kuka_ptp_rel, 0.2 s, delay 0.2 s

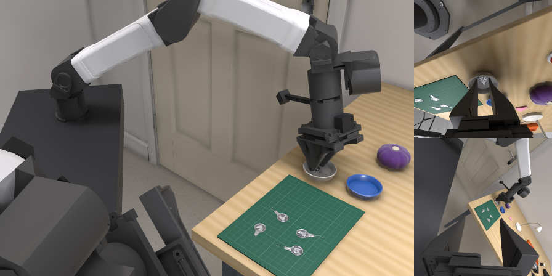R joints -29 -36 145 72 29 47, 211 -195 221, 41 77 -49, 81 -6 58, 75. L joints 21 60 50 57 77 -44, 548 107 17, 13 -29 -95, 91 41 0, 24. Camera 236 -559 557, 11 82 -56, 99 -14 0

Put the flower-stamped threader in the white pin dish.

L: PTP_REL {A1 -0.39, A2 -4.42, A3 4.33, A4 -0.83, A5 -1.32, A6 -0.15}
L: GRIP(28.6)
